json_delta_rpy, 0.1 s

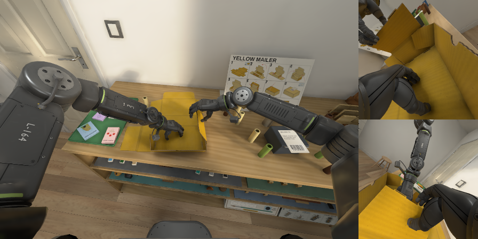R 528 -81 139, 8 33 -94, 21 92 34, 39, tips 13 14 104, 18 66 105, 3 66 105, -10 67 102, -23 68 92. L 512 25 15, 1 -1 -100, -33 94 -1, 55, tips 12 -6 104, 18 -73 105, 4 -74 105, -10 -74 102, -23 -74 92. Base. Head 0 49. Camera 129 0 583, 66 0 -75, 0 -100 0

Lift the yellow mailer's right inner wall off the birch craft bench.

{"right": {"position": {"x": 0.5, "y": -17.6, "z": 1.8}}, "left": {"grip": 0.75}}
